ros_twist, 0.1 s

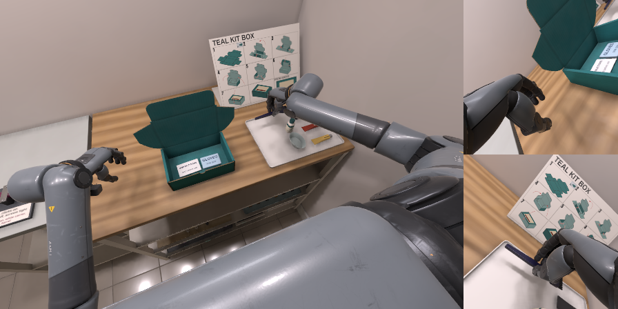R 598 -398 938, 6 1 -100, 100 2 6, 8, tips 17 33 124, 24 57 125, 6 57 125, -13 42 58. L 522 212 962, 14 -5 -99, -89 43 -15, 40, tips 17 -19 123, 26 -75 125, 6 -75 124, -15 -75 121. Base. Camera 116 -26 1497, 51 -20 -84, -36 -93 0

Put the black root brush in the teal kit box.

right_twist: {linear: {x: -0.076, y: 0.118, z: 0.054}, angular: {x: 0.06, y: -0.21, z: -0.01}}
right_gripper: {position: 0.000}
right_thumb: {thumb_x: 0.000, thumb_y: 0.000, thumb_z: 0.000}
right_index: {index_x: 0.000, index_y: 0.000, index_z: 0.000}
right_middle: {middle_x: 0.000, middle_y: 0.000, middle_z: 0.000}
right_ring: {ring_x: 0.000, ring_y: 0.000, ring_z: 0.000}
left_twist: {linear: {x: 0.000, y: 0.000, z: 0.000}, angular: {x: 0.00, y: 0.00, z: 0.00}}
left_gripper: {position: 0.040}
left_thumb: {thumb_x: 0.000, thumb_y: 0.000, thumb_z: 0.000}
left_index: {index_x: 0.000, index_y: 0.000, index_z: 0.000}
left_middle: {middle_x: 0.000, middle_y: 0.000, middle_z: 0.000}
left_ring: {ring_x: 0.000, ring_y: 0.000, ring_z: 0.000}
cmd_vel: {linear: {x: 0.000, y: 0.000}, angular: {z: 0.00}}
